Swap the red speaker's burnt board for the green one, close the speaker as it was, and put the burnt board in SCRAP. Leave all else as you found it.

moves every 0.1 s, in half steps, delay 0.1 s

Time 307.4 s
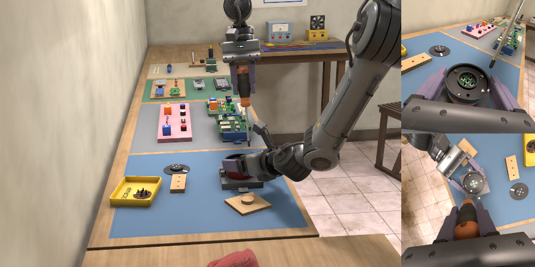C519 R524580560506590458402515517033e516474648 L520619543451531582586499551081e576528457

R494528567436536491500
R490536568435544498500
R483546571441552508500
R479558566454558520500
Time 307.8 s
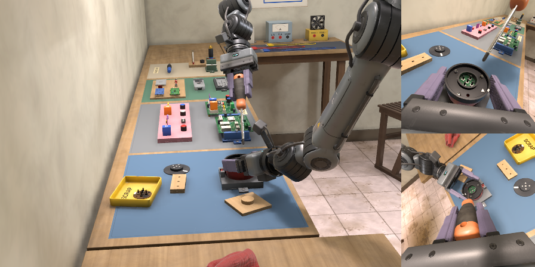C519 R521589575485563424412527540033e541486676 L520619543451531582586499551081e576528457

R477570556473564530500
R479574545492568533500
R482572531506566536500
R486564520513558534500e550608429
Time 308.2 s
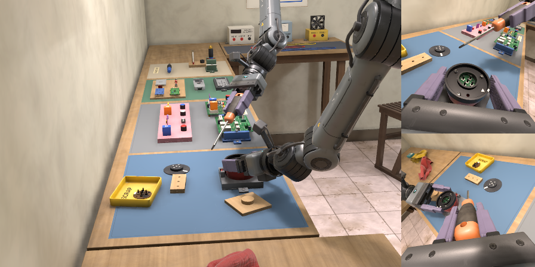C519 R517602583442551436432514572033e557507672 L520619543451531582586499551081e576528457

R492550512514546525500
R495530509510530515500
R498512505506514509500
hold
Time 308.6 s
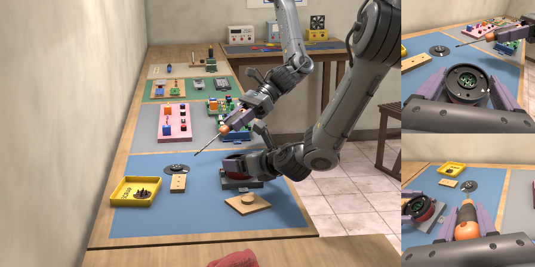C519 R516610585423546455450501587033e564520662 L520619543451531582586499551081e576529458

R500500500
hold
hold
R499514498500500500508
R499528498
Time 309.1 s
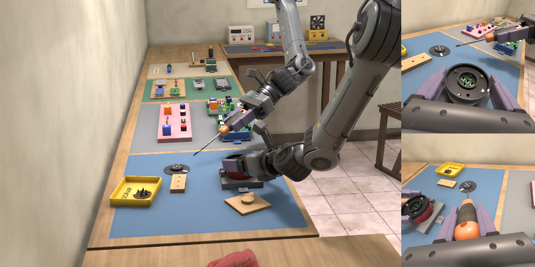C519 R515611585423546456450500587033e564521661 L520619543451531582586499551081e576528457

R499532498
R503532501
R505532502
R508530503
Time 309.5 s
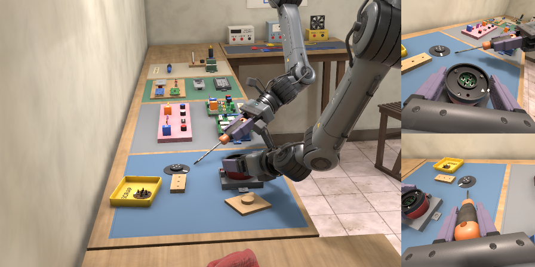C519 R516619585423545455450500587034e566525656 L520619543451531582586499551081e576528457

R510532503
R510532505
R510530503
R510532505
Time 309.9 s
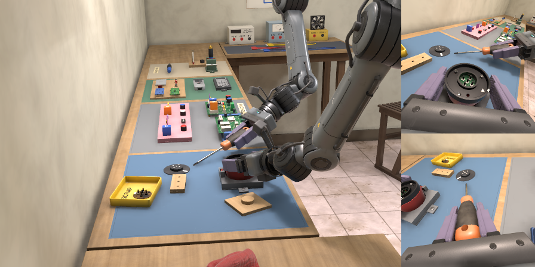C519 R518625586422545456450500587034e569528651 L520619543451531582586499551081e576528457

R508528503
R505522502
hold
hold
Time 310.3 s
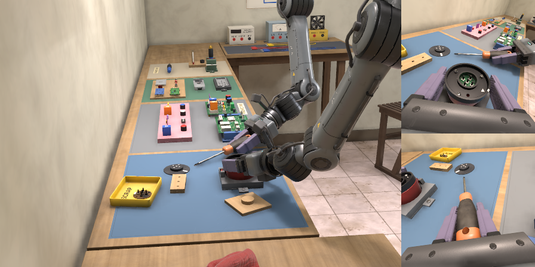C519 R519629586422545456450500587034e572531648 L520619543451531582586499551081e576528457

R502502499
hold
R500502500500500500510 L500500500500500500513
R500502500500500500506
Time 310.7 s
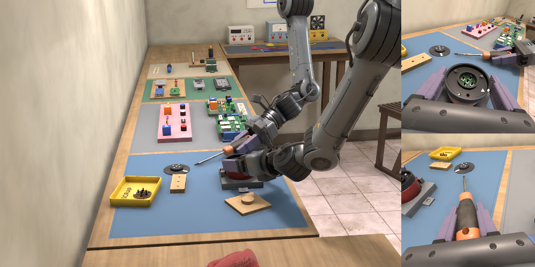C519 R519629586422545456450500587034e572531648 L520619543451531582586499551081e576528457

R500500500
hold
hold
hold
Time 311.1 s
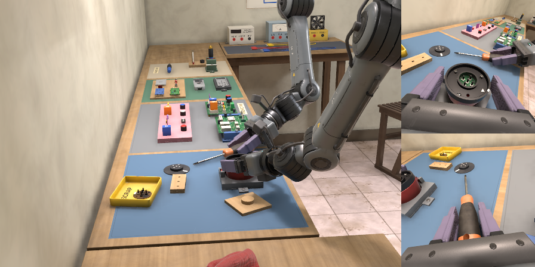C519 R519629586422545456450500587040e572531648 L520619543451531582586499551094e576528457

R500496500 L501498497
R500474500 L506480489
R500452494500496500500 L509460475499498496500
R497440471502480499500e452458549 L504454455497488475500
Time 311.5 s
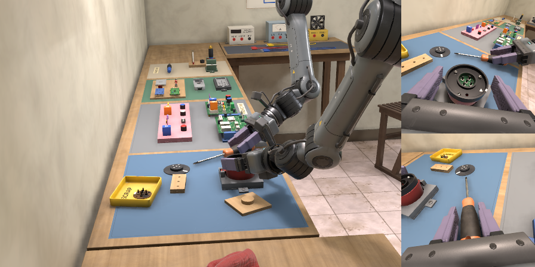C519 R519624586423545455450500586040e570528653 L521615541451532581585498552094e576525451

R498440445502462499500 L496458441493478454500
R495454427502450499500 L490470437492470441500
R500474416501442497500 L489482440490466437500
R501484416501438497500 L492492447489464438500
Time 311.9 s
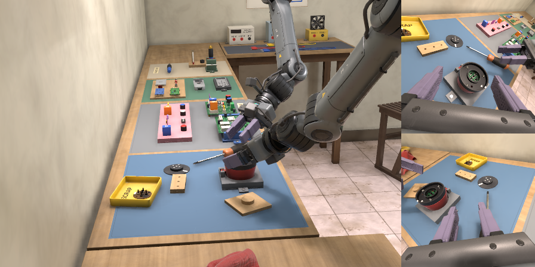C519 R519614571443547432423500564040e555518658 L520608528454556568565470569094e577513435

R500488416502438499500 L492496452487462439500
R500488418502438499500e434474470 L494502457485458439500
R503486419504438499500e435474461 L495506461482456443500
R505486425504440499500e430472448 L500510466480456443500
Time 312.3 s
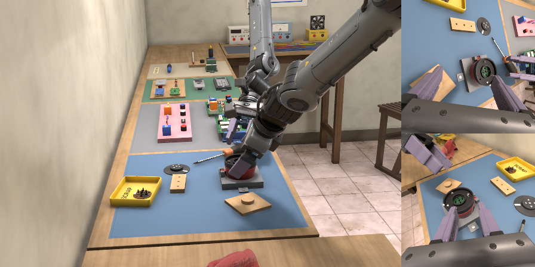C519 R520611553479548415403499524040e541512652 L519608518467581548523458588094e573507431

R502486428501444497500 L501512470478454444500
R500488440501452497500 L502516473477452447500
R500492457504464499500 L503516475475452447500
R503496480502480499500 L506514478475454447500
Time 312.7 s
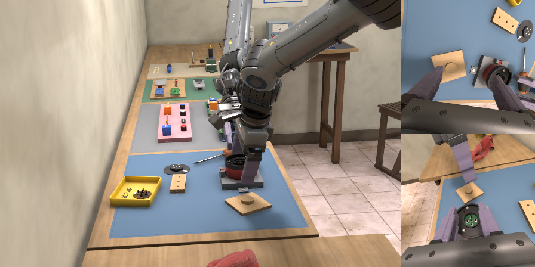C519 R520608540510550414401500488040e529508639 L519611511490596525475473593094e564509438

L505512481476456449500
L508510486481462458500
R498500501 L507506491486472469500
L507504495493484481500
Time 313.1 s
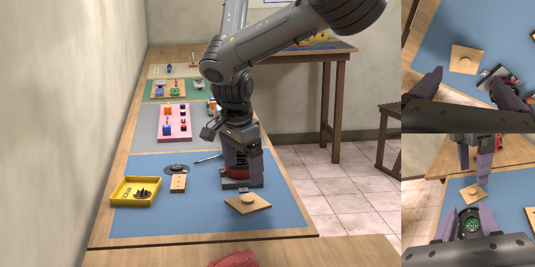C519 R521608540513550414401500485040e529508637 L521613507515598512446498584094e554512449

hold
L501500502499500498500
L500500500
hold
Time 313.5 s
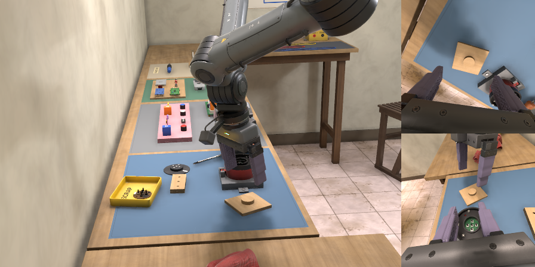C519 R520608540513550414401500485040e529508637 L521613507518598512444500583094e553512451

hold
hold
hold
hold
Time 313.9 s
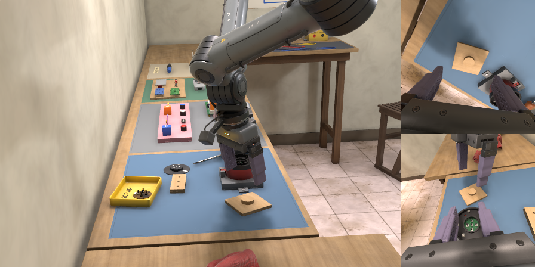C519 R520608540513550414401500485040e529508637 L521613507518598512444500583094e553512451

hold
hold
hold
hold
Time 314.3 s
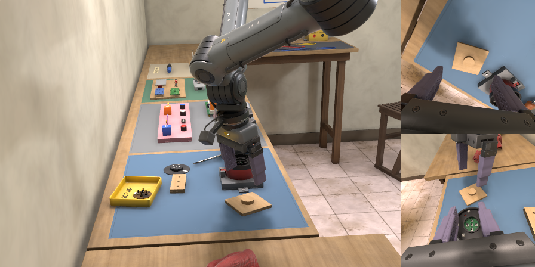C519 R520608540513550414401500485040e529508637 L521613507518598512444500583094e553512451

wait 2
R500500500500500500540
R500500500500500500540
R499500498500500500540
R501500497500500500540
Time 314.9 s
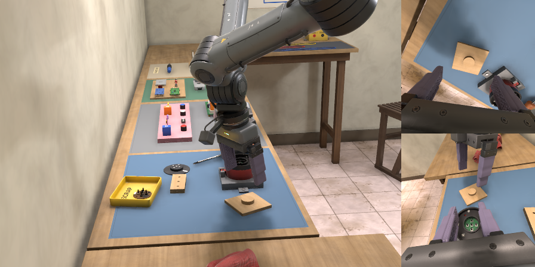C519 R520608540513550414401500485047e529508637 L521613507518598512444500583094e553512451

R502500499500500500540
hold
hold
hold
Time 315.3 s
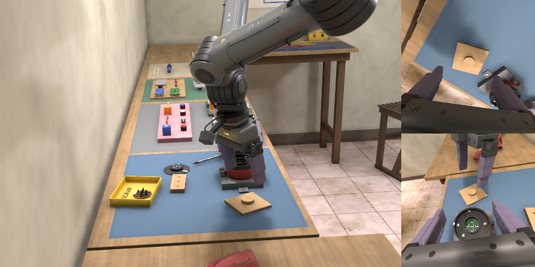C519 R521608540513550414401500485094e529508637 L521613507518598512444500583094e553512451

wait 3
R498504501500502500500
R498510501500506500500
R500512500501510502500
R500512500501510502500
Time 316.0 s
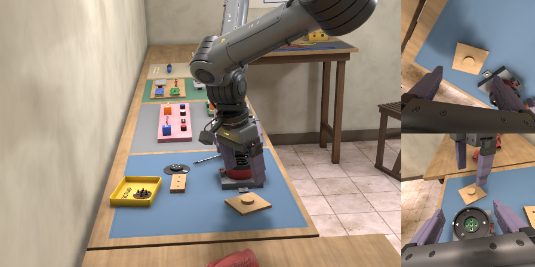C519 R520610540510550414401500489094e530509638 L521613507518598512444500583094e553512451

R501512502502510499500
R500512500502510499500
R500508500500506500500
hold
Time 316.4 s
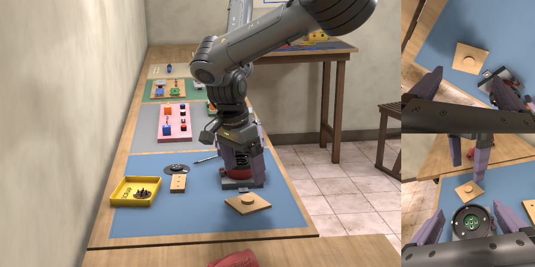C519 R520612540504550414400500496094e532511638 L521613507518598512444500583094e553512451

hold
R500508500
R500516500
R499516498
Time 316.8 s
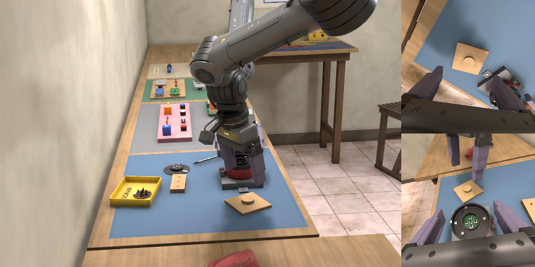C519 R520614540504550414400500496094e533513637 L521613507518598512444500583094e553512451

R497514499
R500514500
R503510501
R500506500
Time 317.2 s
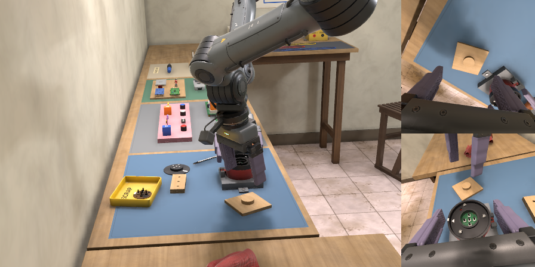C519 R520617540504550414400500496094e534515635 L521613507518598512444500583094e553512451

hold
hold
hold
R501500502500500500481
hold
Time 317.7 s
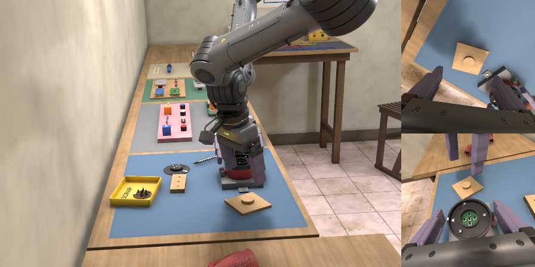C519 R520617540504550414400500496094e535515635 L521613507518598512444500583094e553512451

hold
hold
hold
hold
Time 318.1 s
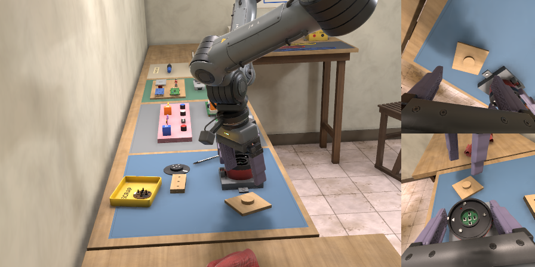C519 R520617540504550414400500496081e535515635 L521613507518598512444500583094e553512451

hold
R500496500
R500492500
R498490501
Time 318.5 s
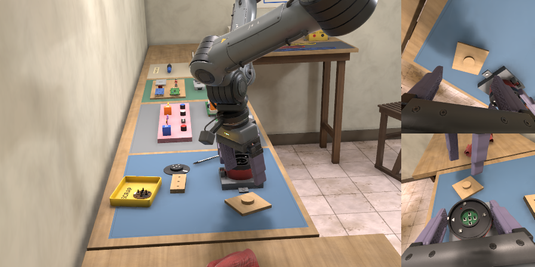C519 R520616540504550414400500496081e534514636 L521613507518598512444500583094e553512451

R500486500
R502480499
R502476499
R498484501
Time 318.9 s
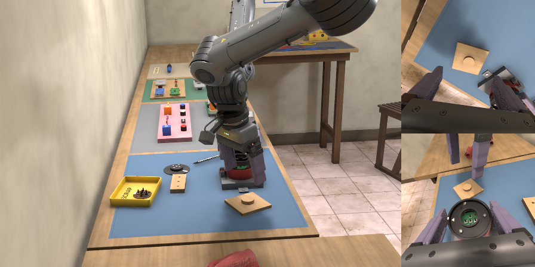C519 R520612540503550414400500496081e532511638 L521613507518598512444500583094e553512451

hold
hold
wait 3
R499500498
hold
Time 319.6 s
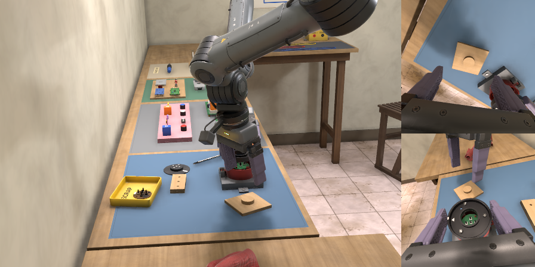C519 R520611540504550414400500496081e532511638 L521613507518598512444500583094e553512451

hold
hold
R500500483500516500500 L487500488500494500460
R501500465500532500500 L474500478500490500460
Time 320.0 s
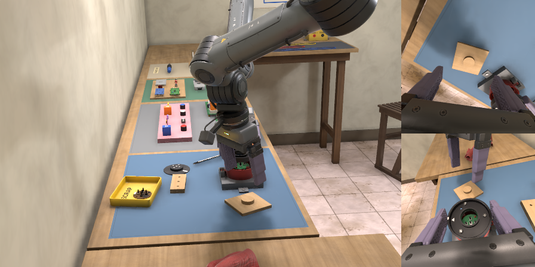C519 R520611538500550414400500500081e533512638 L520613507518598512442500582094e553512451

R508500454500542500500 L468500467500488500460
R505498453498546501500 L466500468500488500500
R503498454498548501500 L465500471501488502500
R501498454500548500500 L469500476501488502462
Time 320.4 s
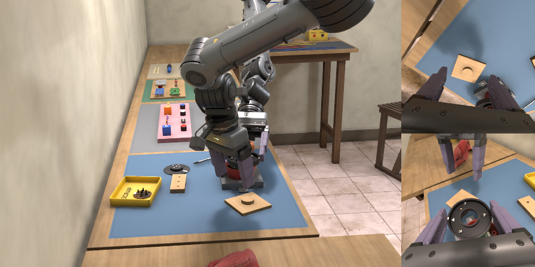C519 R521611528472550418406500533081e542521636 L513613500516598514435500576064e552510450

R503498454500546500500 L483500485
R504498455500546500500
R507498457500548500500
R507502457500548500500
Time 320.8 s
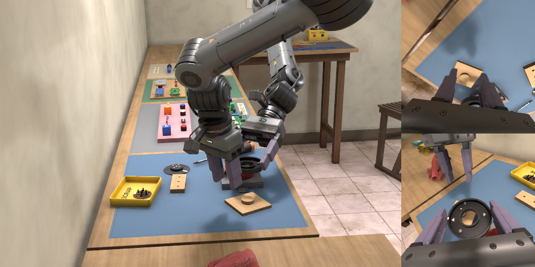C519 R522611519445550433423501564081e554531625 L510613498515598515433500574040e551510449

R507508457500546500500
R506518461502542499500 L500502500
R505536474502528499500 L503512503
R502548489501512502500 L507524506
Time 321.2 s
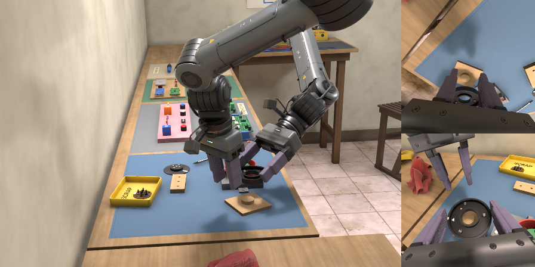C519 R523617510428551453445501584081e569536605 L511615498516598514433500574040e552510450

R500540500501504502500 L508528510
R502524499 L506526509
R499512498 L504516505
hold
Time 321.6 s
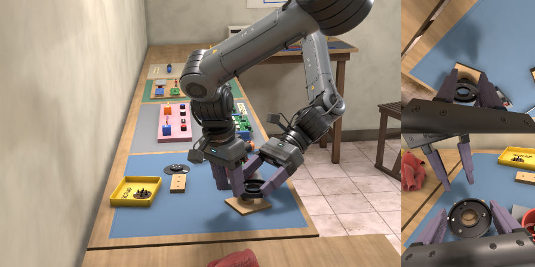C519 R524622510427550453446500584081e573536598 L512619500516598514433500574040e552512453

L500500500
hold
hold
R503502501
R503504501
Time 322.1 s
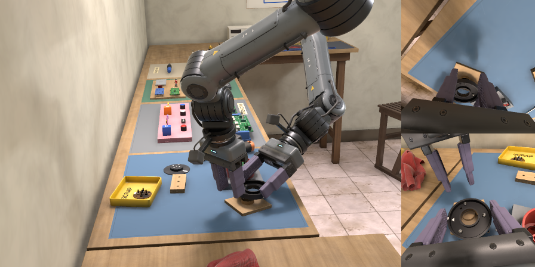C519 R524622511427550453446500584081e573536598 L512619500515598514433500574040e552512452

R503504501
R500504500
hold
R500502500
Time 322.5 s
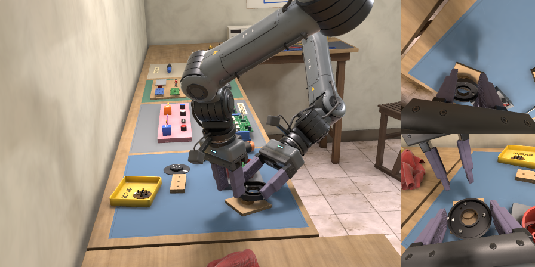C519 R524623511427550453446500584081e574536597 L512619500515598514433500574040e552512452

hold
R500502500
R500502500
hold
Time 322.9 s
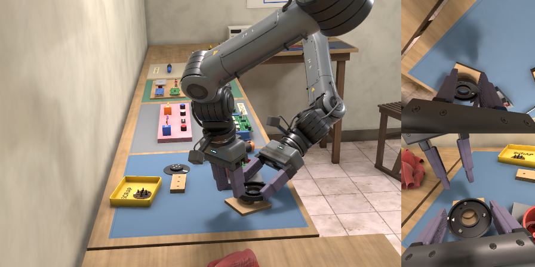C519 R524623511427550453446500584081e574536597 L512619500515598514433500574040e552512452

R501502502
hold
R500502500
hold
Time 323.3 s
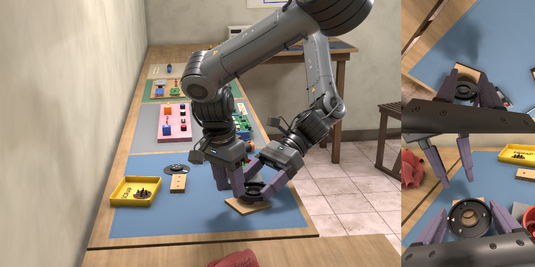C519 R524624511427550453446500584081e575536597 L512619500515598514433500574040e552512452

R500502500
hold
R500502500
hold
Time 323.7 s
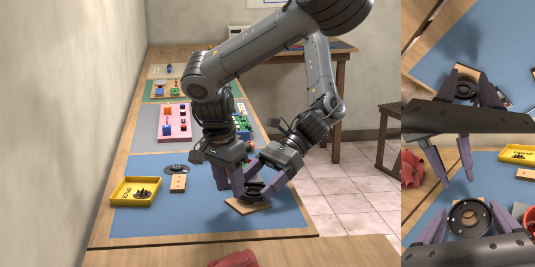C519 R524624511427550453446500584081e575536596 L512619500515598514433500574040e552512452

hold
L515500511500500500470
L529502525
L538504530497498499500
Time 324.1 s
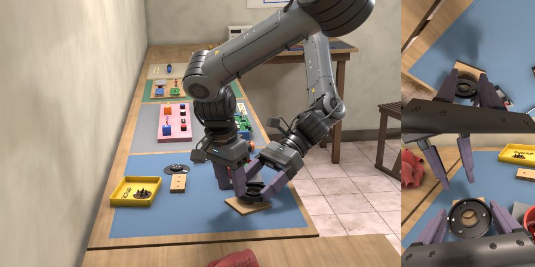C519 R524624511427550453446500584081e575536596 L515619502515598514433500574035e553513452

L535504529
L529510525500500500500
L522514517
L510514509
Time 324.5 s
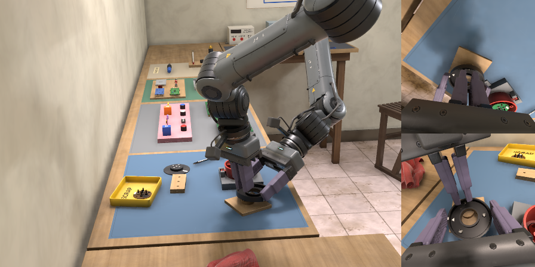C519 R524624511427550453446500584081e575536596 L522621508516598514432500574010e556516453

L501512504
L500506500
hold
hold
hold
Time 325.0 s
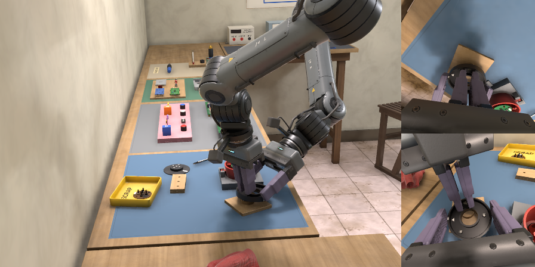C519 R524624511427550453446500584081e575536596 L522623508516598514432500574010e556516454

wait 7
L500502500500500500503
L499502503
hold
hold
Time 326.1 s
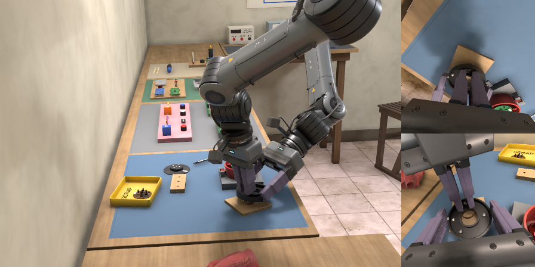C519 R524624511427550453446500584081e575536596 L522623508516598514432500574013e556516454

L500502500500500500495
L500504500
L500506500
L502506499
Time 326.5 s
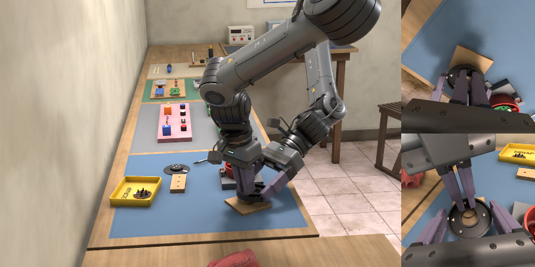C519 R524624510428550453446500584081e575536596 L522623508515598514432500574007e556516454

L502508499
L502510499
hold
L500504500
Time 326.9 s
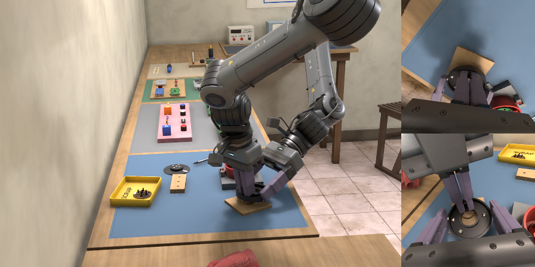C519 R524624511427550453446500584081e575536596 L522624508516598514432500574007e556517455

hold
L500506500
hold
L500508500
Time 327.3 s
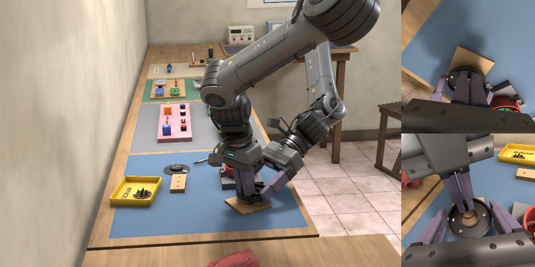C519 R524624511427550453446500584081e575536596 L522625508516598514432501574007e556517455

hold
L500504500
hold
hold
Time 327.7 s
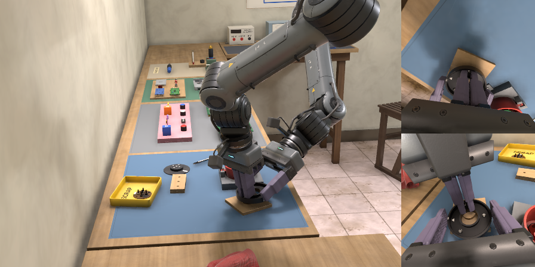C519 R524624511427550453446500584081e575536596 L522626508516598514432500574007e556517456

hold
hold
hold
hold
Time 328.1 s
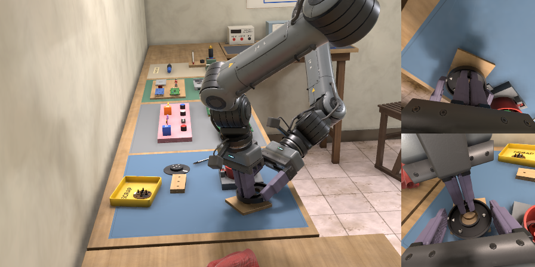C519 R524624511427550453446500584081e575536596 L522626508516598514432500574007e556517455

L500500500503500497503
L500498500506500493500
L500498500508500493500
L498498501508500493500
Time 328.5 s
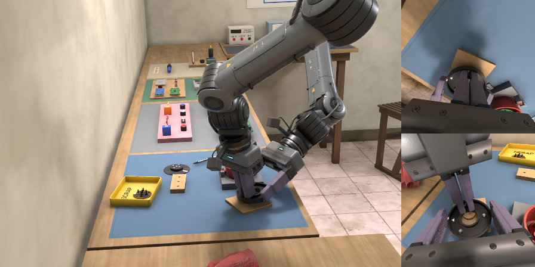C519 R524624511427550453446500584081e575536596 L522625508519597517432500574007e555517456

L500500500506500493500
L500502500504500494500
L500502500503500497500
L500502500503500497500
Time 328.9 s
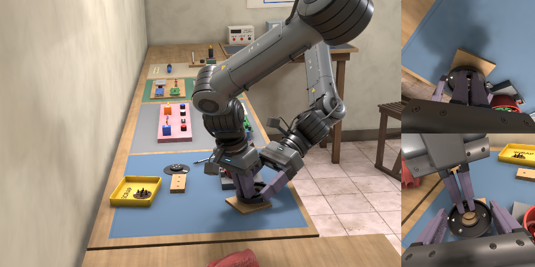C519 R524624511427550453446500584081e575536596 L522626508523595521432500574009e554517458

L501502497503500497500
L499502498503500497500
hold
hold
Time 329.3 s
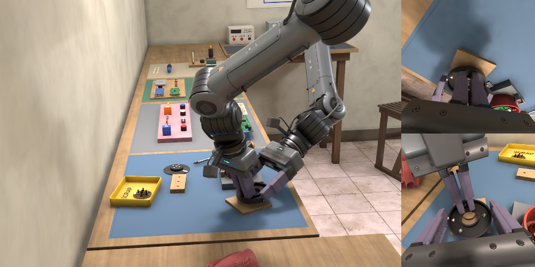C519 R524624511427550453446500584081e575536596 L522626508525594523432500574009e553517458

L500502500
hold
hold
hold
L500500500
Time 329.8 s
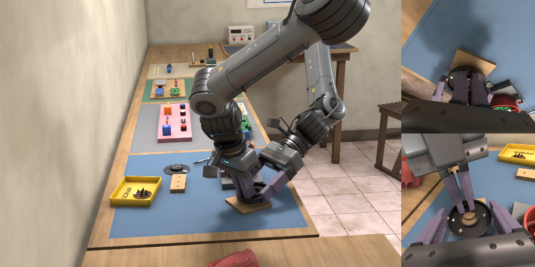C519 R524624511427550453446500584081e575536596 L522626508525594523432500574009e553517459

hold
hold
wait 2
L499500498
L497500499
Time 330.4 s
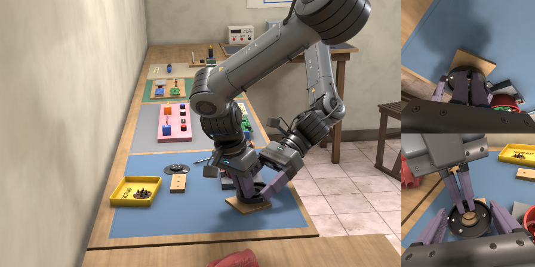C519 R524624511427550453446500584081e575536596 L522626508525594523432500574009e553517458

L497502499
L497504499
hold
hold
